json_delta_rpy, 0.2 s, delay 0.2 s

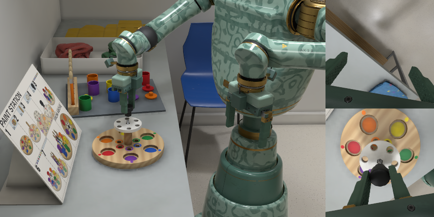R 492 -94 164, 1 1 -100, -88 -47 -1, 32. L 410 370 272, 1 0 -100, 0 100 0, 110. Base. Camera 1136 1109 843, -49 -75 -45, -84 54 1

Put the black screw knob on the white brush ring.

{"right": {"position": {"x": 0.6, "y": -1.1, "z": -9.5}, "grip": 0.25}}
